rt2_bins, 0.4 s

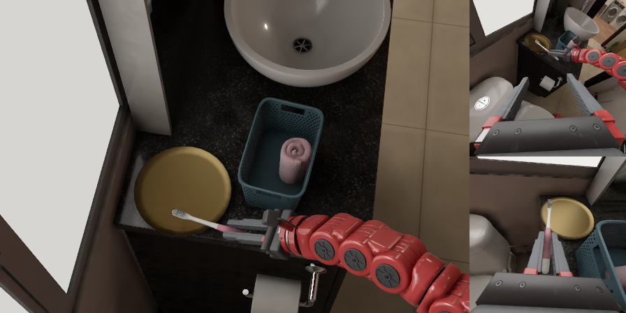R 662 -319 74, 79 -16 -59, -17 -98 2, 13. L 617 -15 261, 15 -81 -57, -79 -44 41, 80. Camera 558 140 1344, 9 -43 -90, -99 -17 -2

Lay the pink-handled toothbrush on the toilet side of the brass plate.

0 166 130 110 119 129 132 255 128 128 128 128 128 128 0
